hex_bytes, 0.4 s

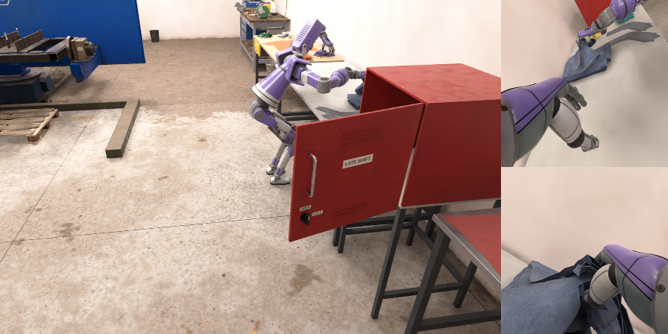R 903 775 2640, 65 76 8, 75 -66 10, 12, tips 10 36 123, 20 62 125, 4 63 126, -13 62 122. L 648 678 3124, 0 100 1, -62 0 78, 62, tips 15 -8 125, 21 -85 125, 4 -86 125, -12 -86 122. Base. Camera 1742, 0 50 87, 100 0 0

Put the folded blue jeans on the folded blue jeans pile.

7ED74F8187E782A7EEFFB800800800800800800800800800800800800800800800800800800590800800800800800800800800800800800800800800800
